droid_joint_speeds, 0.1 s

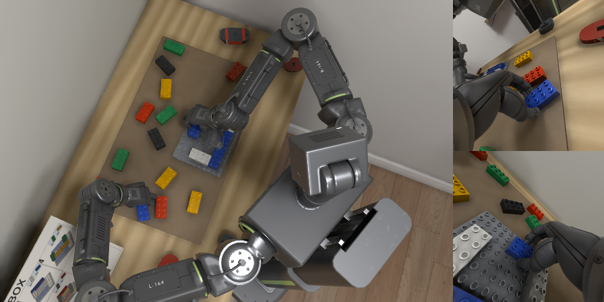R joints 93 32 -116 130 35 -68 95, 417 -34 34, 1 0 -100, 94 33 1, 25, tips 13 20 104, 22 57 105, 6 57 105, -8 36 47, -19 35 43. L joints 98 66 -120 109 126 -67 -98, 370 247 29, 0 0 -100, 57 82 0, 27, tips 13 -19 104, 20 -58 105, 6 -58 105, -8 -34 49, -18 -34 44. Torso joints 657. Base. Camera 137 322 1346, 12 -27 -96, -73 -67 10

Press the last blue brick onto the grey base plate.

[-0.05, -0.02, -0.01, -0.03, -0.05, 0.01, 0.01, 0.88, 0.000, 0.000, 0.000, 0.000, 0.000, 0.000, 0.000, 0.000, 0.000, 0.000, 0.000, 0.000, 0.000, 0.000, 0.000, 0.00, 0.00, 0.00, 0.00, 0.00, 0.00, 0.00, 0.85, 0.000, 0.000, 0.000, 0.000, 0.000, 0.000, 0.000, 0.000, 0.000, 0.000, 0.000, 0.000, -0.004, -0.013, -0.011, -0.001, 0.000, 0.000, 0.00]
